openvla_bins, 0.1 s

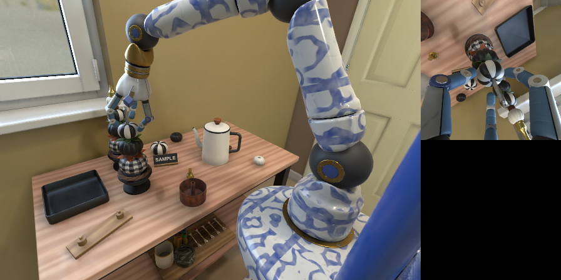R -239 -55 612, -34 77 54, -87 -48 14, 58, tips 0 -37 147, 32 18 147, -32 19 147. Base. Camera 1258, 4 -88 -47

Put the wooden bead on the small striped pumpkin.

135 113 122 130 124 127 90 128 124 128 132 131 128 123 131 128 128 128 128
